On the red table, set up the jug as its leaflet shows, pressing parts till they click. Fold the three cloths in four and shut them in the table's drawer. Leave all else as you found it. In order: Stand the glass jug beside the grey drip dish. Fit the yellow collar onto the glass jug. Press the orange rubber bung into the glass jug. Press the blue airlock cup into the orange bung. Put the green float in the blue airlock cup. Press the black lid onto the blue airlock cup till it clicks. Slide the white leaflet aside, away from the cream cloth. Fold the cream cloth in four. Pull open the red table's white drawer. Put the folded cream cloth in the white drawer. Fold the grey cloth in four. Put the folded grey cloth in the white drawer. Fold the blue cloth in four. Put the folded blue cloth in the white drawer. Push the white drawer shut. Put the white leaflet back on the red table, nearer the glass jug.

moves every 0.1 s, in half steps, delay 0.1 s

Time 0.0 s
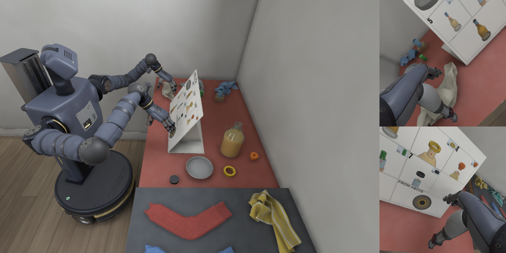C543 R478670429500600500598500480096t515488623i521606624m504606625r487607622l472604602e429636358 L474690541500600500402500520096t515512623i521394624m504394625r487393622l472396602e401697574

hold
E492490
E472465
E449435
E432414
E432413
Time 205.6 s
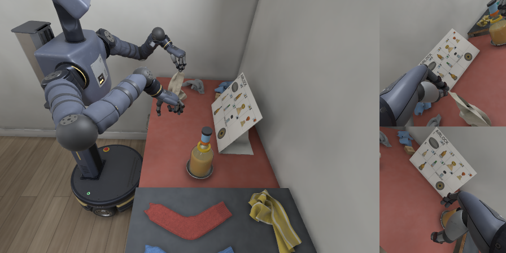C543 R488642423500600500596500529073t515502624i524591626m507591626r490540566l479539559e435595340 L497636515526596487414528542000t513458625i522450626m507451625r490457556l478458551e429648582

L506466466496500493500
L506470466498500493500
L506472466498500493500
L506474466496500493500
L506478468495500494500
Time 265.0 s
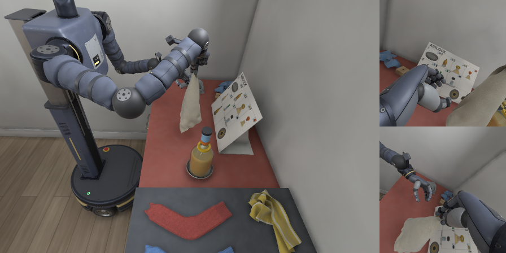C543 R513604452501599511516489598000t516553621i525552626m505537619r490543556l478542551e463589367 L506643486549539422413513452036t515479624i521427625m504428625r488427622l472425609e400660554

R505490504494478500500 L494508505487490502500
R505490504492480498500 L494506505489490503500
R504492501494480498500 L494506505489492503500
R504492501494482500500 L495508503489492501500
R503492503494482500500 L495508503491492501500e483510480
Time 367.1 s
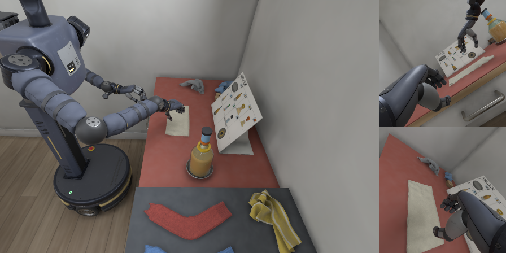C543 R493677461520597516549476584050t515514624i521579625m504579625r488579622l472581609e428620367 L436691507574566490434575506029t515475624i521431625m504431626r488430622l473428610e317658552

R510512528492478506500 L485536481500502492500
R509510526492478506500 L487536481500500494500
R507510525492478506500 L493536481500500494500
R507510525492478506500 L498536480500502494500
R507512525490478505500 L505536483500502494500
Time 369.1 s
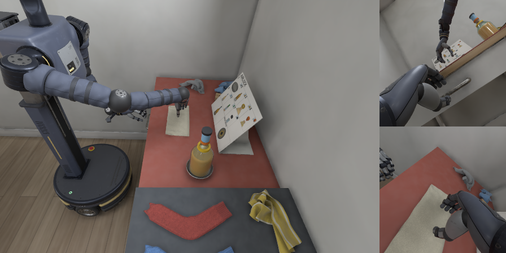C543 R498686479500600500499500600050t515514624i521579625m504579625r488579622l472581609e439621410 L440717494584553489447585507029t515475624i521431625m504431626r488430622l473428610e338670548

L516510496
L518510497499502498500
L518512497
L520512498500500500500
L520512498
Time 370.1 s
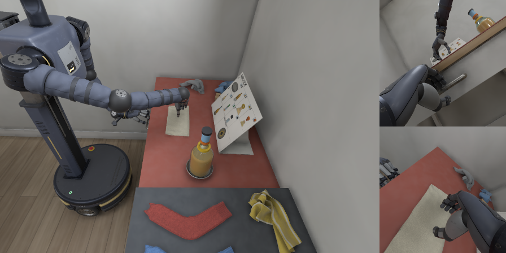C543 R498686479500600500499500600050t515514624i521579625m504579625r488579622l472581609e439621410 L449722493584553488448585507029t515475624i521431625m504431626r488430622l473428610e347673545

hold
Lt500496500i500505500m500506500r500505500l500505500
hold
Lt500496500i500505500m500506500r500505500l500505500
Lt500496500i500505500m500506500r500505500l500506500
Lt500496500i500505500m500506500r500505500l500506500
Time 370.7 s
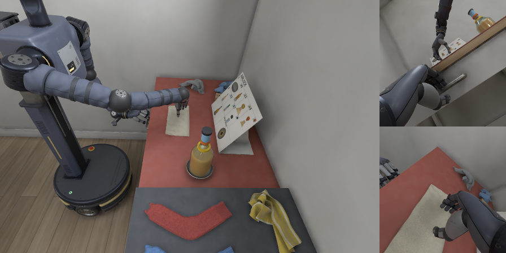C543 R498686479500600500499500600050t515514624i521579625m504579625r488579622l472581609e439621410 L449722493584553488448585507019t515471624i521437625m504437626r488436622l473434610e347673545

Lt500496500i500505500m500506500r500505500l500506500
Lt500496500i500505500m500506500r500505500l500506500
Lt500496500i500505500m500506500r500505500l500506500
Lt500496500i500506500m500506500r500505500l500506499
Lt499496500i500501499r500505500
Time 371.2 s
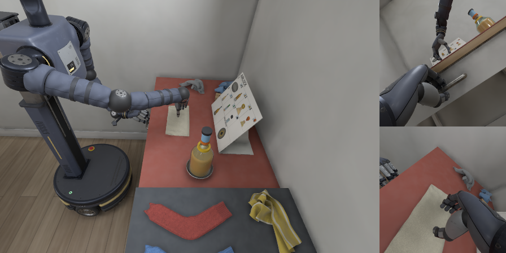C543 R498686479500600500499500600050t515514624i521579625m504579625r488579622l472581609e439621410 L449722493584553488448585507005t516465624i521443626m504447626r488444622l472444610e347673545

Li500500499r500505500
Lt501488496i500509497m501504498r500507500l500502500
Lt503476489i499517494m501507496l501501500
Lt505467483i498521491m501509494r501506497l501502499
Lt504469484i498520491r501506497l501503499
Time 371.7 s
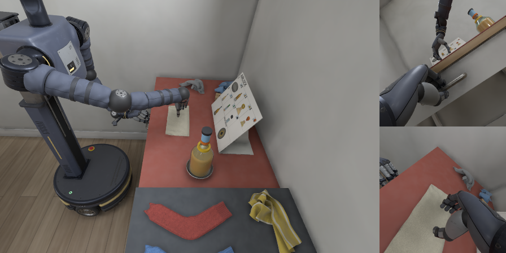C543 R498686479500600500499500600050t515514624i521579625m504579625r488579622l472581609e439621410 L449722493584553488448585507000t516460624i521446626m504451625r487451622l472446609e347673545

R498498499 Li497520491m500507496
Lm500505498r501502499
Lr501502499l502503499
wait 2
L490494497
L484494497
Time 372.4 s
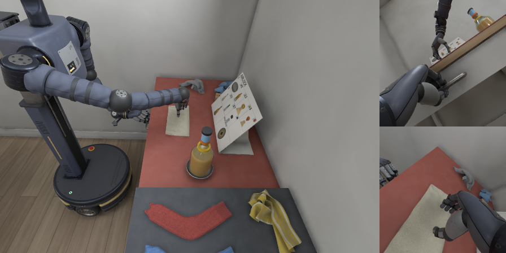C543 R498686479500600500499500600050t515514624i521579625m504579625r488579622l472581609e439621410 L449723493584553488447585507000t516459623i523447625m504454624r488453621l472447609e347673545

L482494497
L480494498
L476494497i497520490m501503498l502503499
L471494498e477496499
L470494497e475494499
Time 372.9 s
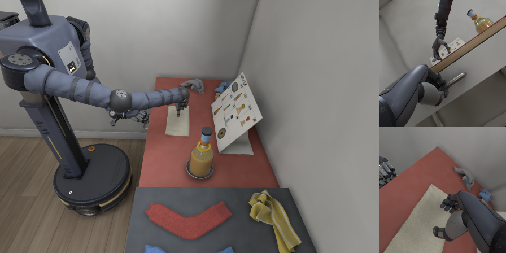C543 R498686479500600500499500600050t515514624i521579625m504579625r488579622l472581609e439621410 L445723493584553488447585507000t516459623i521447625m505453624r488453621l473447609e345672546

L471492498i499519491m500506497
L473492498
L478492497
L484492497
hold
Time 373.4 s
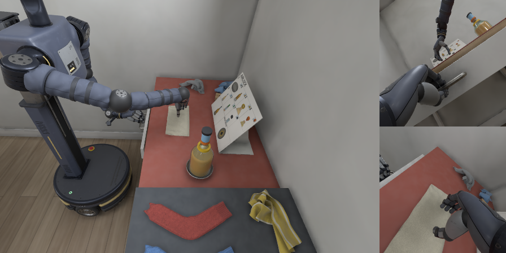C543 R498686479500600500499500600050t515514624i521579625m504579625r488579622l472581609e439621410 L439723493584553488447585507000t516458623i521448625m504455623r488455620l473448609e341671546

hold
hold
L480492498
L463492497
L455492497
L455494497
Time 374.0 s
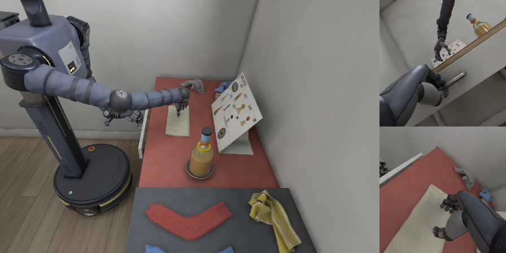C543 R498686479500600500499500600050t515514624i521579625m504579625r488579622l472581609e439621410 L435723492584553488447585507000t517459623i521448625m504455623r488455620l473448609e338670547

L457494497
L457494497t502472486i498517492m501505497l501503499e470490501
L455494497
L455494497
L455494497
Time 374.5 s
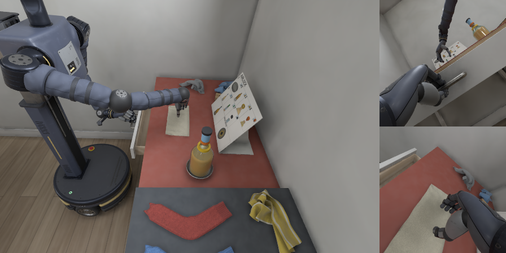C543 R498686479500600500499500600050t515514624i521579625m504579625r488579622l472581609e439621410 L425723492584553488448585507000t517459623i521448625m506455623r488455620l473448609e332668547

L456494495m499504497r499500500
L456494495
L455494497
L455494497r501502499
L455494497
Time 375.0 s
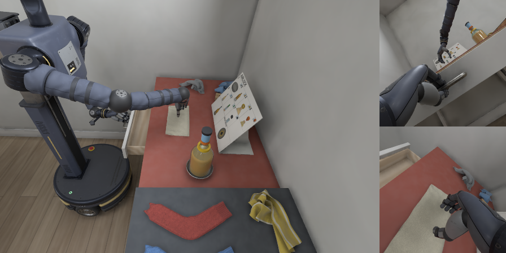C543 R498686479500600500499500600050t515514624i521579625m504579625r488579622l472581609e439621410 L414723492584553488448585507000t517459623i521449625m506455623r487455620l473448609e327665549

L458494495e475488499
L458494495e476488497
L463494497e482488499
L468494496
L472494496
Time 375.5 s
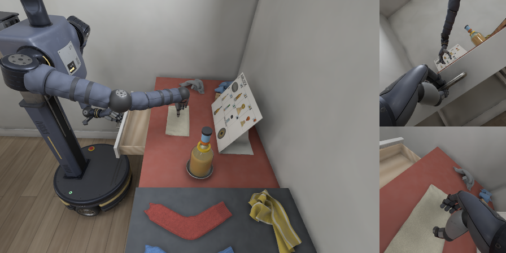C543 R498686479500600500499500600050t515514624i521579625m504579625r488579622l472581609e439621410 L403723491584553488448585507000t517459623i521449625m506455623r488455620l473448609e322663549

L474494496
L474494496
L474494496
L480494496
hold
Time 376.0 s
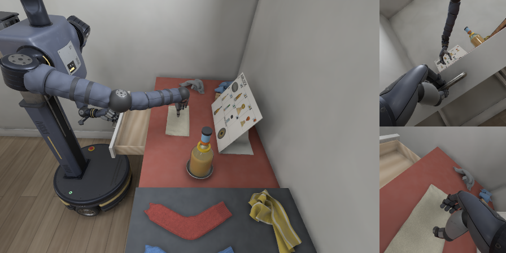C543 R498686479500600500499500600050t515514624i521579625m504579625r488579622l472581609e439621410 L397723491584553488448585507000t517459623i521449625m506455623r488455620l473448609e320661549

hold
hold
R498512499 Lt501472486i498515493l501503499
R498524499
R498530499
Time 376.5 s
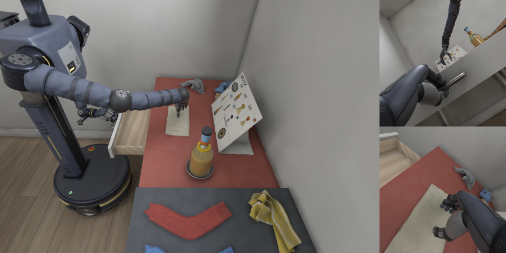C543 R498688480500600500499500600050t515514624i521579625m504579625r488579622l472581609e439621411 L396723491584553488448585507000t517459623i524449625m506456623r488456620l473449609e320661549

R499530498 L497494497
R499530498
R498528499
R498520499
R498512499
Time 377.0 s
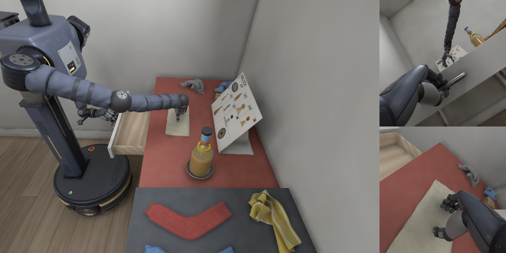C543 R498696479500600500499500600050t515514624i521579625m504579625r488579622l472581609e437625415 L396723491584553488448585507000t517459623i525450625m506456622r488456620l473449609e320661549

R500508500 Li494515493l502503499
R501508498
R499506498
R498506499
hold
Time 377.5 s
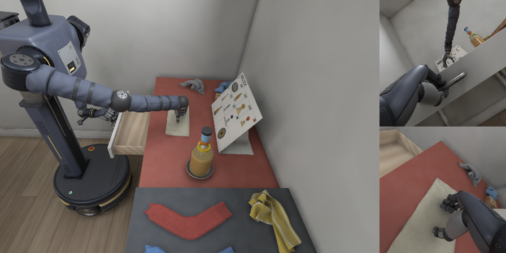C543 R498698479500600500499500600050t515514624i521579625m504579625r488579622l472581609e437627417 L396723491584553488448585507000t516459623i522449625m506456622r488456620l473449609e320661549

hold
hold
Lr500501499
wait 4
Rm501501500
hold
hold
Rt500505500i500495500m500495500r500495500l500496500 Li497515493
hold
Rt500505500i500495500m499495500r500495500l500496500 Lr501501499
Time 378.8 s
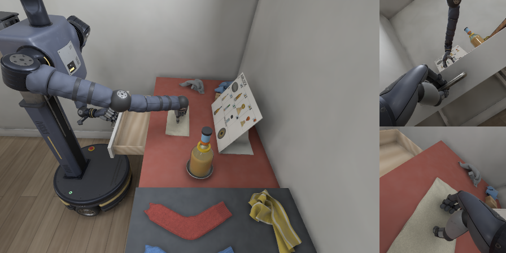C543 R498699479500600500499500600045t515516624i521576625m505577625r488577622l472579609e436627418 L396723491584553488448585507000t517459623i525450625m506456622r488457619l474450609e320661549

Rt500504500i500496500m500495500r500495500l500496500 Lt501472486i493515492m499503498r500500501l503503498
Rt500504500i500496500m500495500r500495500l500496500 Lr500499501
R499500498i500496500m500495500r500494500l501495500 Lt502472486l502502499
Rt500504500i500496500m500495500r500494500l501495500 Li496514493l502501499
Rt500504500i500496500m500495500r500494500l500495500
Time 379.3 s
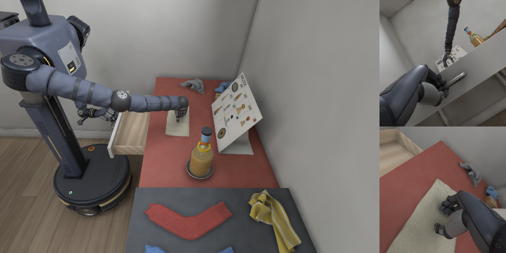C543 R498699479500600500499500600032t515522624i521570625m504570625r488568622l472572609e436627418 L396723491584553488448585507000t516459623i523450624m505457622r489456620l474450608e320661548

Rt500504500i500496500m500495500r500494500l500495500
Rt500504500i500496500m500495500r500494500l500495500
Rt500504500i500496500m500495500r500494500l500494500
Rt500505500i500496500m500495500r500494500l500494500 Lt504472486l501501499
Rt500505500i500496500m500495500r500494500l500494500
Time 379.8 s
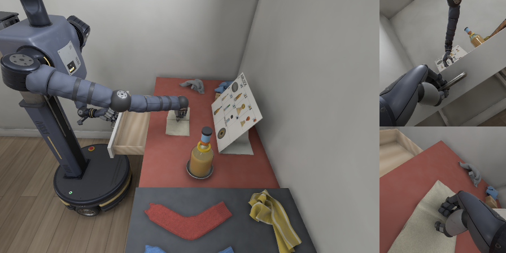C543 R498699479500600500499500600020t515528624i521563625m504562625r488559622l472564610e436627418 L396723491584553488448585507000t516459623i524451624m505457622r489456620l475449608e320661549

Rt500505500i500496500m500495500r500494500l500494500
Rt500505500i500496500m500495500r500494500l500494500
Rt500505500i500496500m500495500r500494499l500494500
Rt500505500i500496500m500495500r500495499l500494500
Rt500506500i500495500m500494500l500494500
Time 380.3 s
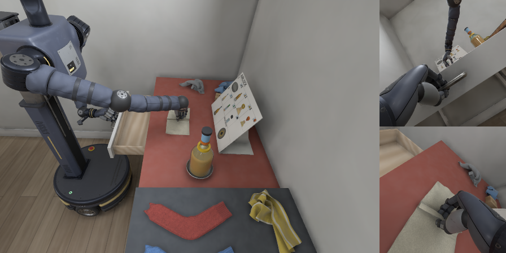C543 R498699479500600500499500600007t515534625i521558625m504554626r488549622l472554610e436627418 L396723491584553488448585507000t517459623i524450624m505457622r489456620l475449608e320661549

R498500499t500507499i500495500m500494499
Rt500503499i500494500m500493499
Rt499503499i500494500m500498499
Ri500494498
Rt499508498i500497499m500496498 Lt505472486l500501500
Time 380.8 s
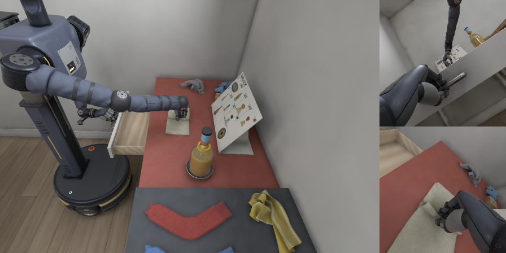C543 R498698479500600500499500600001t517535625i521551626m504551627r488547621l472549610e436627418 L396723491584553488448585507000t517459623i524450624m505457622r489456620l475449608e320661549

Rt499512497i499497499m501494498
Rt500516495i499496498m501493497
hold
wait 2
R498496499t500516495i500494498
R498492499t500518494i499493497m500493497
